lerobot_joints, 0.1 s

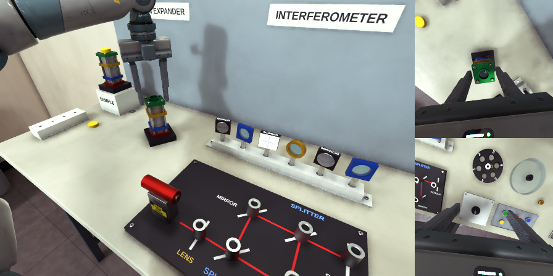R joints 6 133 21 117 140 -90 34, 365 -373 240, 0 0 -100, 0 -100 0, 128. L joints 129 52 -113 87 -68 99 -99, 600 411 144, 0 0 -100, 75 -66 0, 65. Torso joints 513. Base. Head 23 35. Camera 135 35 396, 76 32 -57, 39 -92 0
{"right_j1.pos": 5.8, "right_j2.pos": 133.5, "right_j3.pos": 21.2, "right_j4.pos": 117.1, "right_j5.pos": 140.5, "right_j6.pos": -90.1, "right_j7.pos": 33.5, "right_grip.pos": 100, "left_j1.pos": 128.7, "left_j2.pos": 52.5, "left_j3.pos": -113.0, "left_j4.pos": 87.4, "left_j5.pos": -67.9, "left_j6.pos": 99.4, "left_j7.pos": -99.4, "left_grip.pos": 51, "t1.pos": 512.9, "forward.pos": 0.0, "left.pos": 0.0, "turn_left.pos": 0.0, "pan.pos": 23.0, "tilt.pos": 34.7}

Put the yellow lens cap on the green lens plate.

{"right_j1.pos": 5.8, "right_j2.pos": 133.5, "right_j3.pos": 21.2, "right_j4.pos": 117.1, "right_j5.pos": 140.5, "right_j6.pos": -90.2, "right_j7.pos": 33.5, "right_grip.pos": 100, "left_j1.pos": 130.8, "left_j2.pos": 51.3, "left_j3.pos": -112.1, "left_j4.pos": 83.6, "left_j5.pos": -66.9, "left_j6.pos": 103.0, "left_j7.pos": -101.3, "left_grip.pos": 51, "t1.pos": 512.8, "forward.pos": 0.0, "left.pos": 0.2, "turn_left.pos": 0.0, "pan.pos": 23.0, "tilt.pos": 34.7}
